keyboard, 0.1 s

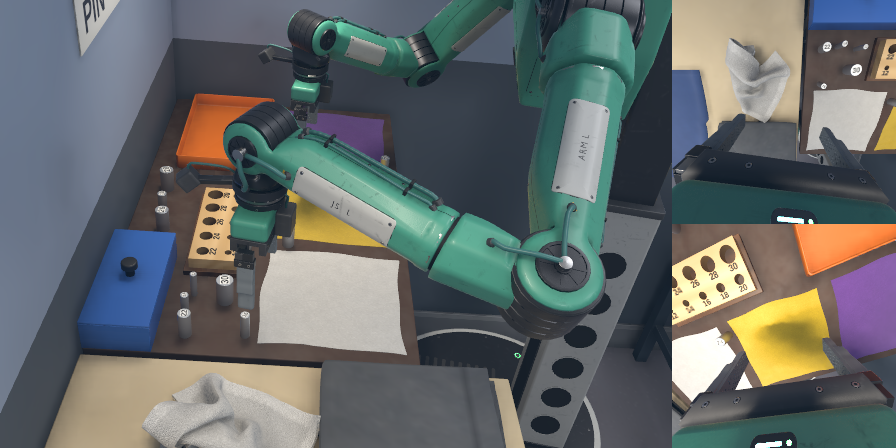R 0 731 1287, 0 100 0, 18 0 98, 110. L -52 653 758, 0 100 0, 18 0 98, 110. Base. Camera 899, 5 60 80, 100 -8 0

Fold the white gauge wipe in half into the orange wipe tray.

R> s2 L> f1 s2
